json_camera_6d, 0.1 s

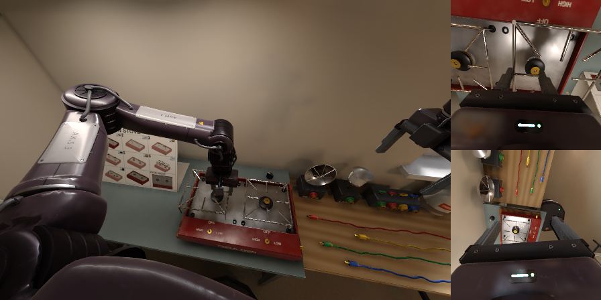R 411 39 353, 0 71 70, 8 70 -71, 110. L -11 164 612, 1 71 70, -99 -10 11, 55. Base. Camera 694, 0 -71 -71
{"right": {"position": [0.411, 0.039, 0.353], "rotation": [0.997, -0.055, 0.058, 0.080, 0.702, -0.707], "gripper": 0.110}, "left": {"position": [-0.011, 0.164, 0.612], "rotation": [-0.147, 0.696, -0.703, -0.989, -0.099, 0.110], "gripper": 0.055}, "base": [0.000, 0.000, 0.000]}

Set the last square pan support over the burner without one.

{"right": {"position": [0.411, 0.040, 0.352], "rotation": [0.997, -0.054, 0.058, 0.079, 0.702, -0.707], "gripper": 0.110}, "left": {"position": [0.023, 0.168, 0.622], "rotation": [-0.156, 0.700, -0.697, -0.988, -0.106, 0.114], "gripper": 0.043}, "base": [0.000, 0.000, 0.000]}
